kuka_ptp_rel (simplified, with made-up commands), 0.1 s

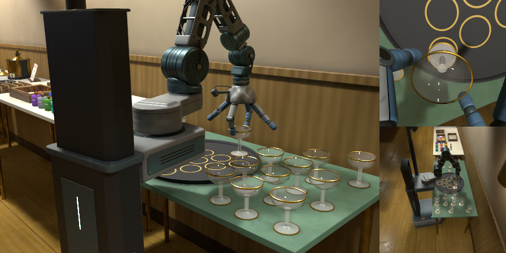R joints -11 20 13 139 0 28 -14, 481 -14 844, 0 0 -100, 100 7 0, 82, tips 0 -52 157, 130 0 132, 0 48 158, -130 0 132. Torso joints 583. Base. Camera -729 -753 1227, 75 61 -26, 62 -78 -2

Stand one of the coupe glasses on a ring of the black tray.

PTP_REL {A1 -0.02, A2 -0.22, A3 3.50, A4 -0.45, A5 0.01, A6 -2.99, A7 0.23}
GRIP(66.9)
